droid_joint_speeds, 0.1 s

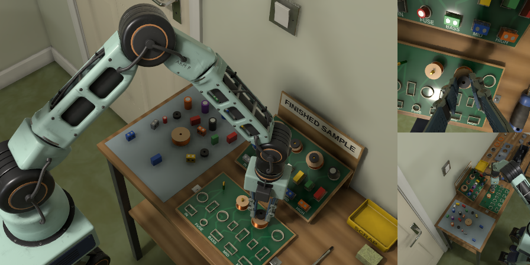R joints 9 49 -29 101 35 40 94, 464 -257 66, 0 0 -100, 49 -87 0, 25. Torso joints 391. Base. Camera -57 -614 1131, 42 48 -77, 74 -67 -1

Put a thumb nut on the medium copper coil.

[-0.22, 0.11, -0.31, 0.01, 0.36, 0.12, 1.25, 1.00, 0.000, 0.000, 0.000, 0.00]
